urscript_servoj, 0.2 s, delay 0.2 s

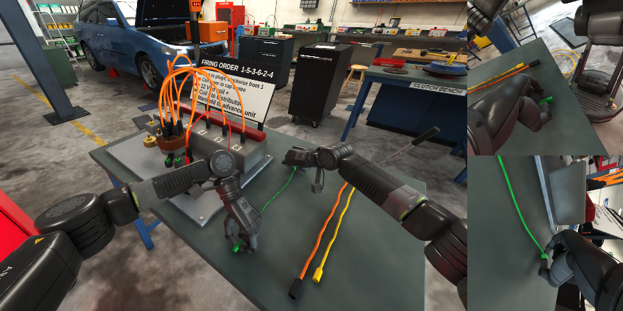R joints 73 36 -65 66 67 -40 -48, 725 -241 5, 53 -26 -80, 47 88 3, 1, tips 17 35 106, 19 57 108, 7 44 65, -9 40 58, -21 39 53. L joints 79 14 -79 75 114 -89 -61, 407 -15 3, -25 14 -96, 58 82 -3, 0, tips 18 -35 105, 19 -56 107, 7 -43 64, -10 -41 58, -22 -41 52. Torso joints 217. Base. Head 0 30. Camera 145 -2 498, 80 0 -60, 0 -100 0
servoj([1.2764, 0.6301, -1.1378, 1.1562, 1.1695, -0.7024, -0.8320]) # right
rq_move(254) # right
set_thumb([0.017, 0.035, 0.106]) # right
set_index([0.019, 0.057, 0.108]) # right
set_middle([0.007, 0.044, 0.065]) # right
set_ring([-0.009, 0.040, 0.058]) # right
set_little([-0.021, 0.039, 0.053]) # right
servoj([1.3827, 0.2477, -1.3731, 1.3067, 1.9834, -1.5596, -1.0605]) # left
rq_move(255) # left
set_thumb([0.018, -0.035, 0.105]) # left
set_index([0.019, -0.056, 0.107]) # left
set_middle([0.007, -0.043, 0.064]) # left
set_ring([-0.010, -0.041, 0.058]) # left
set_little([-0.022, -0.041, 0.052]) # left
set_torso([0.217])
set_base([0.000, 0.000, 0.0000])
set_head([-0.0016, 0.5227])

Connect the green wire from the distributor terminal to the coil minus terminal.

servoj([1.4228, 0.5144, -1.0635, 0.8889, 1.5228, -1.1318, -0.8903]) # right
rq_move(255) # right
set_thumb([0.018, 0.040, 0.104]) # right
set_index([0.020, 0.051, 0.105]) # right
set_middle([0.007, 0.045, 0.063]) # right
set_ring([-0.010, 0.041, 0.056]) # right
set_little([-0.021, 0.040, 0.052]) # right
servoj([1.3813, 0.4396, -1.3113, 1.6843, 1.8287, -1.3128, -1.0522]) # left
rq_move(253) # left
set_thumb([0.018, -0.039, 0.104]) # left
set_index([0.020, -0.052, 0.105]) # left
set_middle([0.007, -0.045, 0.062]) # left
set_ring([-0.011, -0.044, 0.055]) # left
set_little([-0.021, -0.041, 0.052]) # left
set_base([0.000, 0.000, -0.0001])
set_head([-0.0036, 0.5248])
